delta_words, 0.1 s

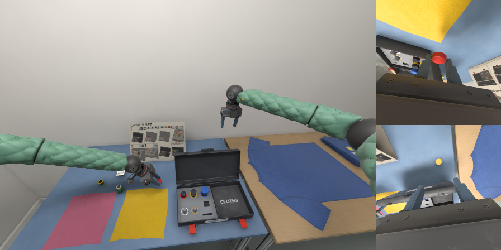R 251 482 719, 0 100 0, 100 0 10, 69. L -174 731 503, 52 84 12, -22 0 98, 33. Base. Camera 836, 0 56 83, 100 0 0

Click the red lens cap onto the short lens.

R away 1 tipaway 0 L right 8 up 2 near 16 ccw 10 close 13 B500500500
